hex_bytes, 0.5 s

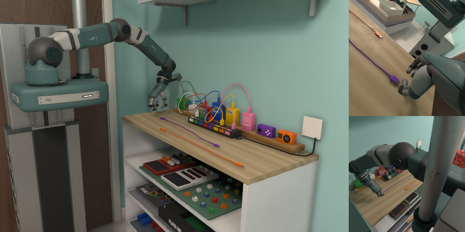R -73 334 1464, 17 99 -2, -77 12 -62, 10, tips 17 29 106, 18 65 107, 6 43 74. Base. Camera 376, 0 24 97, 100 -1 0

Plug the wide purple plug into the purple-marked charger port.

8A77F49FF75E80681AE3B800800800800800800800800800800800800
